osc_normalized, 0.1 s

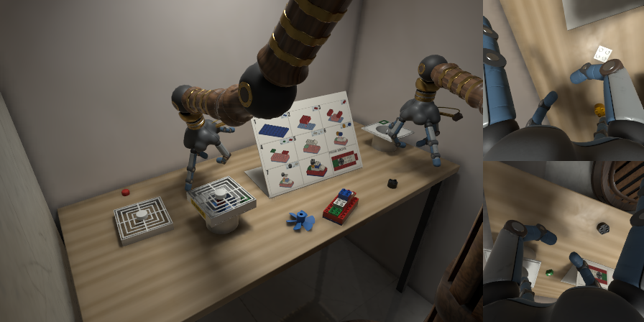R 391 -454 870, 0 0 -100, 45 89 0, 41, tips 0 -30 163, 146 0 158, 0 30 163, -143 0 160. L 761 159 842, 15 -34 -93, -91 -41 1, 42, tips 0 31 163, 143 0 160, 0 -31 163, -146 0 157. Base. Camera -142 609 1432, 73 -46 -51, -54 -84 -2

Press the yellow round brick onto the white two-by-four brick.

[0.000, 0.000, 0.000, 0.000, 0.000, 0.000, 0.58, 0.000, 0.000, 0.000, 0.000, 0.000, 0.000, 0.000, 0.000, 0.000, 0.000, 0.000, 0.000, -0.002, 0.000, -0.025, 0.000, 0.000, 0.000, 0.57, 0.000, 0.000, 0.000, 0.000, 0.000, 0.000, 0.000, 0.000, 0.000, 0.000, 0.000, 0.000, 0.000, 0.000, 0.000]
